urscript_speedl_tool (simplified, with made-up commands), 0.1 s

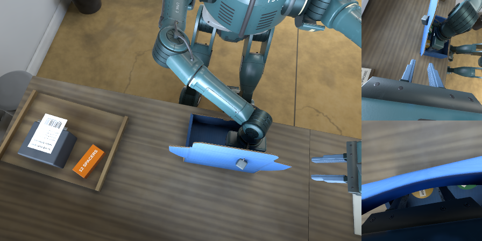R 203 802 179, -3 98 -20, -99 0 16, 66. L 351 605 108, -56 82 13, 18 -4 98, 32. Base. Camera 828, 2 93 36, 100 -2 0

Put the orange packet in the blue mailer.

right: speedl(in_tool([0.015, -0.002, -0.219, 0.00, 0.00, 0.00]), a=5)
right: rq_move(103)
left: speedl(in_tool([0.000, 0.000, 0.000, 0.00, 0.00, 0.00]), a=5)
left: rq_move(180)
set_base([0.000, 0.000, 0.00])
